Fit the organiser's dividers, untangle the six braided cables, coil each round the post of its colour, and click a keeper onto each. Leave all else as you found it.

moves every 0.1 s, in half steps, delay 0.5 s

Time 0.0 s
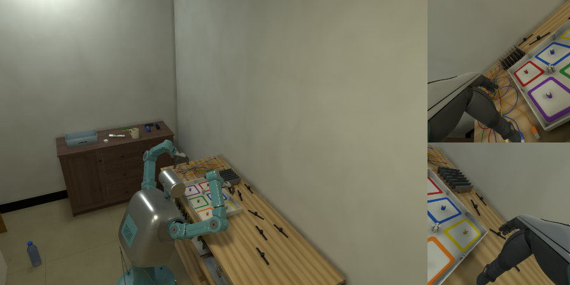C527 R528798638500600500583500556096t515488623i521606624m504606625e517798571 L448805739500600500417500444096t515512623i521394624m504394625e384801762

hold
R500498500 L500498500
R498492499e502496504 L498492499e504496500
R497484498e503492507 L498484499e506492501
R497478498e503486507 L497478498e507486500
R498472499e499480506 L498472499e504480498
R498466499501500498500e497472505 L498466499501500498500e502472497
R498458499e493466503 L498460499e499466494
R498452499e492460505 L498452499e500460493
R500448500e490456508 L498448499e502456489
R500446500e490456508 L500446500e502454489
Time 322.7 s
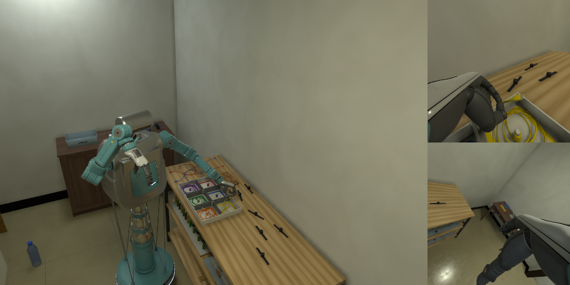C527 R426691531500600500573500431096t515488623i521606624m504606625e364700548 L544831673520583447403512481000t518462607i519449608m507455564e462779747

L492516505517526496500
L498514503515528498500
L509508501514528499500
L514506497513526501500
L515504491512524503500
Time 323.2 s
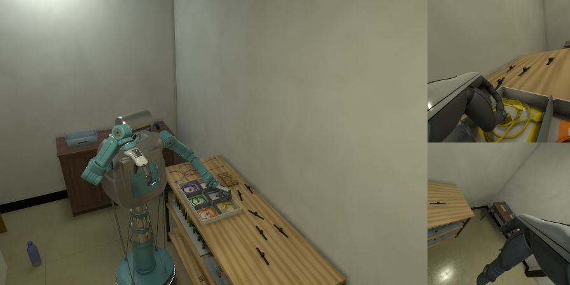C527 R426691531500600500573500431096t515488623i521606624m504606625e364700548 L535837669520586452405528510000t518462606i519449608m507455564e459780748

L516504486510520504500
L517504484507514504500
L515504483504510505500
L514502481501506506500
L514502478500502507500
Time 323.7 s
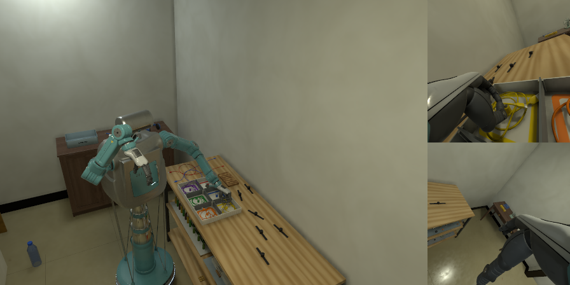C527 R426691531500600500573500431096t515488623i521606624m504606625e364700548 L536841670510592461412526539000t518462606i519449608m507455564e472768748

L511502479499498506500
L509502482499494506500
L506502487498492508500
L505502491498492508500
hold
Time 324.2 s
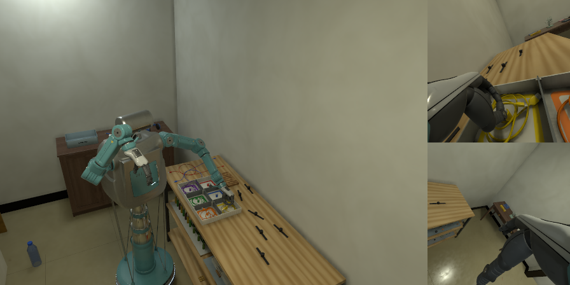C527 R426691531500600500573500431096t515488623i521606624m504606625e364700548 L539842666503593465415521549000t518462606i519449608m507455564e480763743

L499500497499498502500
hold
hold
L500500500
hold
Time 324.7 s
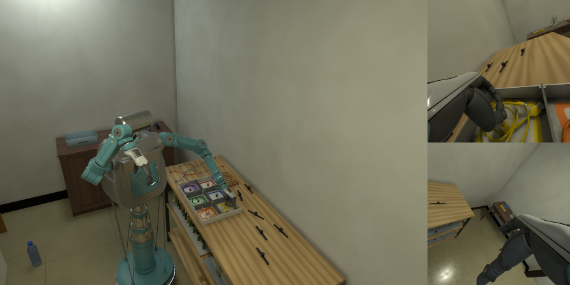C527 R426691531500600500573500431096t515488623i521606624m504606625e364700548 L541842662499593463412516544000t518462606i519449608m507455564e484763739

Li500503498m500500501
Lt500500499i500498499m500500502
Lt500504500i499492500m500501507
Lt500506500i499491500m500503507
Lm500501507
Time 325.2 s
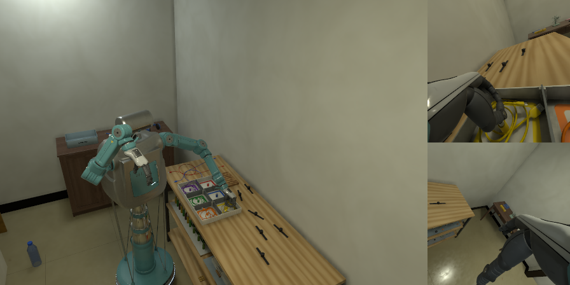C527 R426691531500600500573500431096t515488623i521606624m504606625e364700548 L541842662498593463411516543000t518462606i519449608m507455564e484763739

Lm500500503
hold
Lm500499501
L500498500
hold
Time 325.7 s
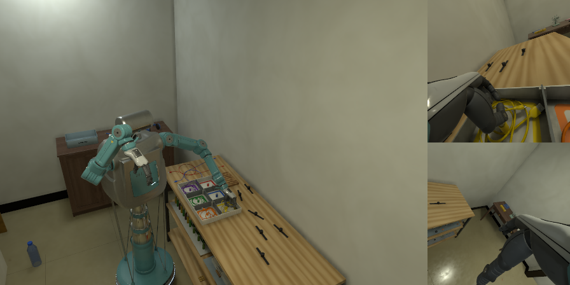C527 R426691531500600500573500431096t515488623i521606624m504606625e364700548 L541842662498593463411516543001t518466606i518441608m507458571e484763739

L500498500
L500498500
L500496500
L499492502
L498486503t500502500i500498500
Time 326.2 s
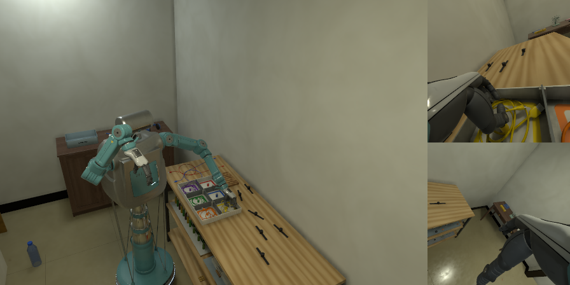C527 R426691531500600500573500431096t515488623i521606624m504606625e364700548 L541842662498593463411516543004t518467606i518439608m507456574e484763739

L496482507
L494478506t500501500
L494476506
L495472504
L498466503
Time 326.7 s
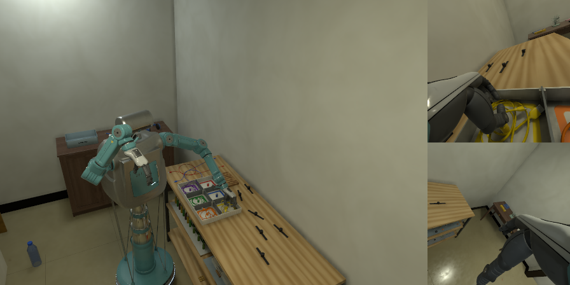C527 R426691531500600500573500431096t515488623i521606624m504606625e364700548 L541841662498593463411516543005t518467606i518439608m507456574e484762739

L498462503
L499460502
L500470500
L500484500
hold
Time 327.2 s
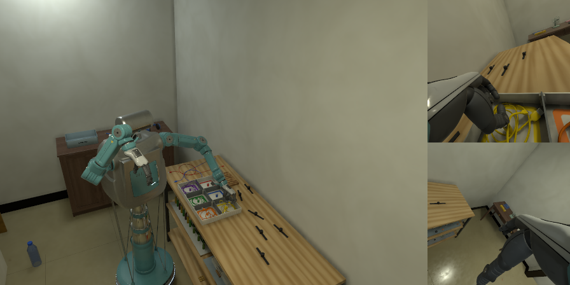C527 R426691531500600500573500431096t515488623i521606624m504606625e364700548 L540834663498593463411516543007t518469606i518437608m507456574e483758743

hold
hold
B496502500
B486506500
L499500502 B472511500
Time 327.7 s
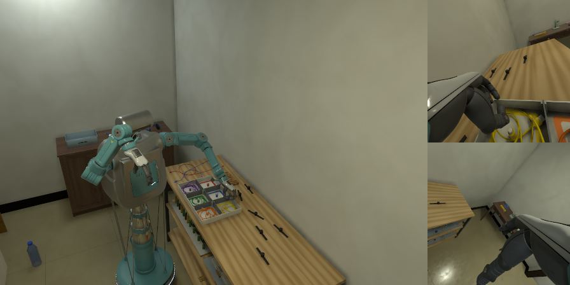C527 R426691531500600500573500431096t515488623i521606624m504606625e364700548 L539827663498593463411516543007t518469606i518437608m507456574e484752745

B459516500
B450519500
B447521500
B449520500
B456518500
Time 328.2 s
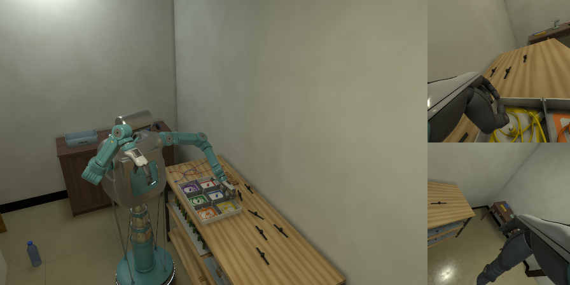C527 R425692534500600501573501431096t515488623i521606624m504606625e363700551 L538827666498593463411515543007t518469606i518437608m507456574e483752748

B467514500
B480508500
hold
hold
hold
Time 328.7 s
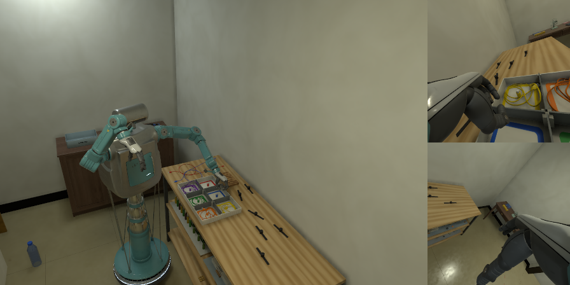C527 R412691561500600500573500432096t515488623i521606624m504606625e351700575 L525827693498593462411516543007t518469606i518437608m507456574e471752773

hold
hold
hold
hold
L506498501499500497500t500499500i500502500
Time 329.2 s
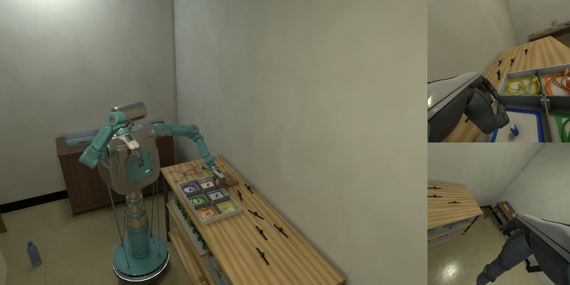C527 R409692567500600500573500431096t515488623i521606624m504606625e347700585 L522827699498593463411516543007t518469606i518437608m507456574e467752782

L515494509498498496500t500498499i500502499m500500499
L529494518496494491500t500499500i500501500m499500500
L542494523496492488500t500498500i500501500m500500499
L553498535495488485500t500497499i500503499m500500497
L563502546495484481500t500500501i500500501m500500501
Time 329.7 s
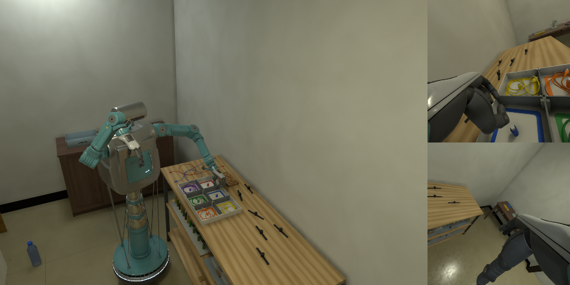C527 R409691567500600500573500431096t515488623i521606624m504606625e347700585 L522827700498593463411516543007t518469606i518437608m507456574e467752782

L561510565498480480500t500501501i500499501
L554514580503476480500m500500502
L544516597512472481500t500501500
L535516608516470482500
L524510621518466483500
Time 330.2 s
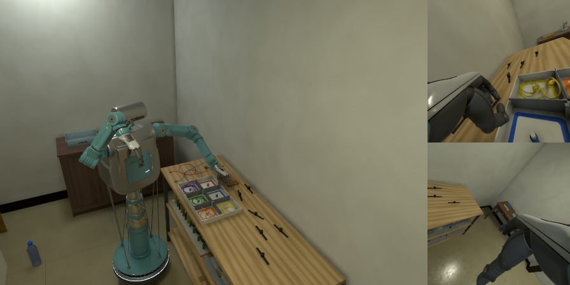C527 R409691568500600500573500431096t515488623i521606624m504606625e347700585 L533826706510591460411526536002t518466605i518440607m506456572e465754783

L516504630518460483500e448528527
L512494637516454482500
L510484640512450481500
L507474641502442482500
L506468640493436481500e451534503
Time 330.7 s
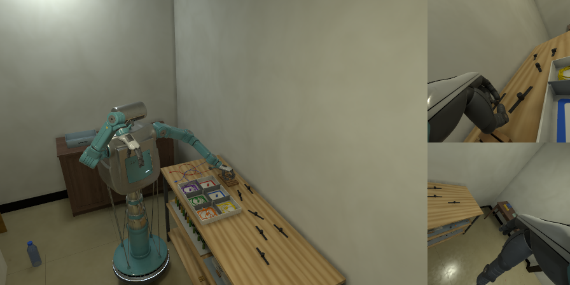C527 R409691568500600500573500431096t515488623i521606624m504606625e347700585 L545829734535590474410540516005t518467606i518439608m506456574e453766789

L498464637484428481500
L490464635475424483500
L475474632466418484500e470542477
L462486631458412484500e478540470
L441508630453408485500e483540466
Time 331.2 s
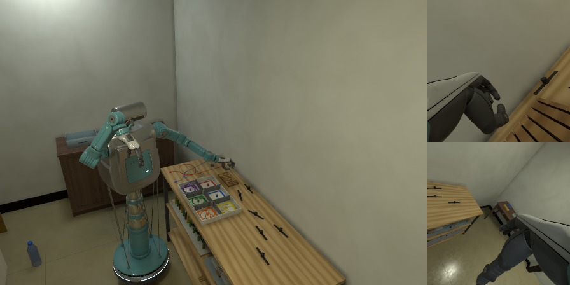C527 R409691568500600500573500431096t515488623i521606624m504606625e347700585 L548826768553585499416552483005t518467606i518439608m506456574e441772793

L423528629449406487500e487536464
L405550627449408492500e492530467
L397566622451412496500e500520474
L403570605458424500500e508512484
L417564581466440502500e515502491
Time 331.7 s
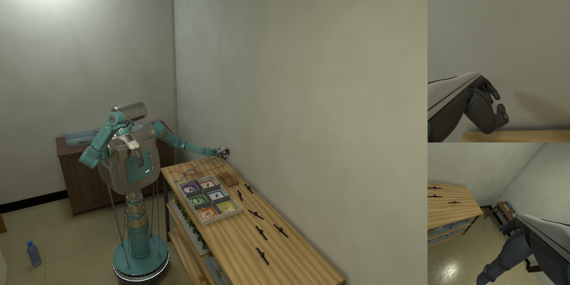C527 R409691568500600500573500431096t515488623i521606624m504606625e347700585 L541819804558579518460547422005t518467606i518439608m506456574e432781789

L444548553476458504500
L467534531486474503500
L486534515493488500500
L496536502497496501500
L501532498
